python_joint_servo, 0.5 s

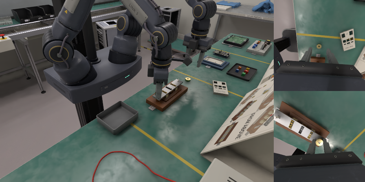R joints -62 53 -51 99 25 53 148, 436 -23 61, 0 0 -100, 61 -79 0, 25. L joints -7 22 -6 105 -21 56 -77, 437 235 97, 0 0 -100, 100 0 0, 50. Torso joints 497. Base. Camera 741 -479 461, -55 60 -59, 74 68 0
right.servo_j([-1.087, 0.921, -0.890, 1.725, 0.435, 0.928, 2.578])
right.gripper.move(0.025)
left.servo_j([-0.116, 0.385, -0.109, 1.827, -0.372, 0.973, -1.342])
left.gripper.move(0.050)
torso.move(0.497)
base.move(0.000, 0.000, 0.000)

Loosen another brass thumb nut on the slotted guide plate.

right.servo_j([-0.923, 0.799, -0.616, 1.729, 0.144, 0.873, 1.701])
right.gripper.move(0.017)
left.servo_j([-0.116, 0.384, -0.109, 1.828, -0.372, 0.973, -1.342])
